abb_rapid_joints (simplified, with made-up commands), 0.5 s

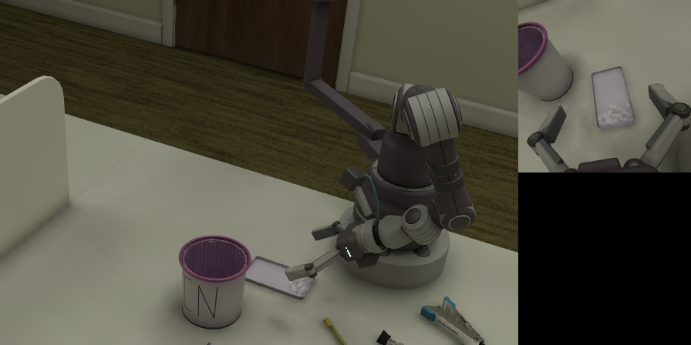R joints -57 59 27 137 71 17 -61, 172 34 60, 58 -58 -57, -70 -71 0, 92. Camera 597 838 757, -34 -78 -53, -93 35 8
MoveAbsJ [-56.6,59.3,27.0,137.5,70.6,16.9,-60.7], v10, fine, tool0;
g_MoveTo 91.8;

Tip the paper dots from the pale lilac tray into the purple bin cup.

MoveAbsJ [-54.2,73.2,19.3,130.6,69.2,4.8,-59.5], v150, fine, tool0;
g_MoveTo 73.0;
